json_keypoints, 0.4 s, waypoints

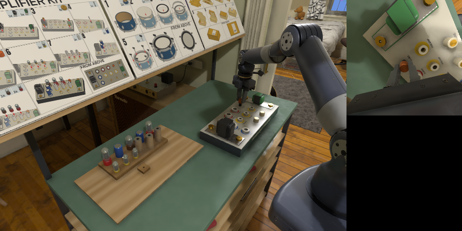R 630 -238 89, -1 0 -100, -100 9 1, 23. Base. Camera -27 611 647, 71 -46 -54, -56 -83 -2
{"arm": {"points": [630.9, -237.8, 209.2, 651.1, -239.8, 89.0, 608.5, -236.1, 89.4]}, "base": [0.0, 0.0, 0.000]}

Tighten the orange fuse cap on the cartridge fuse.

{"arm": {"points": [632.5, -237.2, 209.3, 639.6, -250.1, 89.2, 622.9, -224.0, 89.4]}, "base": [0.5, 0.6, 0.000]}
